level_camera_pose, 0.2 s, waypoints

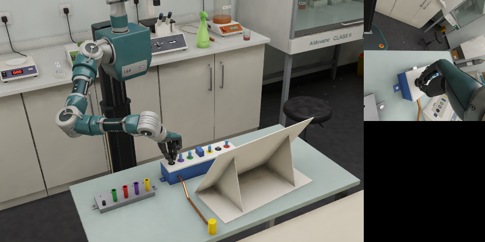R -73 873 1257, 19 97 -14, 43 4 90, 4, tips 15 36 124, 24 56 125, 7 53 125, -10 43 56, -22 42 51. Base. Camera 968, -2 49 87, 100 4 0
R482718564519597486543504590004t500500500i500500500m500500500r500500500l500500500 B500500500

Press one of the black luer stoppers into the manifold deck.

R481719564519597486543504590000t502511497i499493498m500496498l501499501
